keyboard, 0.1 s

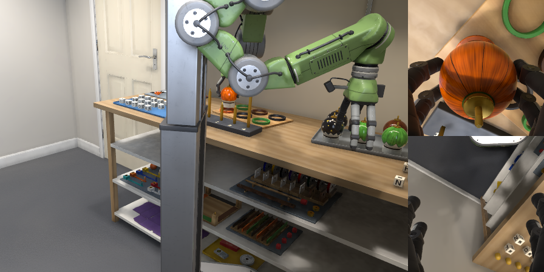R 399 271 834, 0 100 0, 12 0 99, 126, tips 18 -74 147, 18 74 147, -18 74 147, -18 -74 147. L 145 373 1765, 0 100 0, 99 0 -12, 79, tips 19 50 147, 18 -45 146, -18 -45 147, -18 49 146. Base. Camera 478, 1 33 94, 100 -4 0

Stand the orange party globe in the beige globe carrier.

L> f4 s2 x15
